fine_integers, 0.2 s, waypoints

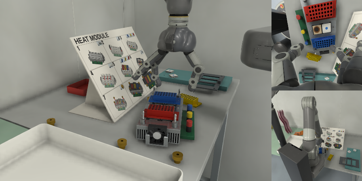R 358 136 126, 0 0 -100, 93 37 0, 87, tips 0 -56 176, 30 125 157, 0 55 178, -30 124 157. Base. Camera -68 699 361, 69 -63 -35, -68 -73 0
35831,13584,12590,17640,25969,-38,8745,0,-5615,17588,3034,12463,15672,0,5460,17799,-3034,12420,15727,0,0,0

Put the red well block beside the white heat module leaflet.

34431,18302,12579,16256,26856,-39,8755,0,-5656,17588,3034,12469,15666,0,5460,17801,-3034,12505,15676,-2,11,0
